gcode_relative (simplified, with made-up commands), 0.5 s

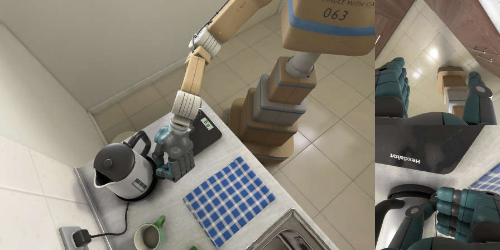R 659 -557 62, 58 -25 -78, 47 88 7, 0, tips 0 0 181, 43 9 145, 14 9 145, -14 9 145, -43 9 145. L 653 242 99, 0 0 -100, 0 -100 0, 156, tips 0 97 180, 43 -93 183, 14 -93 183, -14 -93 183, -43 -93 183. Camera 813 -415 758, -44 -11 -89, -17 98 -4

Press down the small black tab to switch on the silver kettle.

T1 G91 G1 X4.8 Y22.3 Z45.1
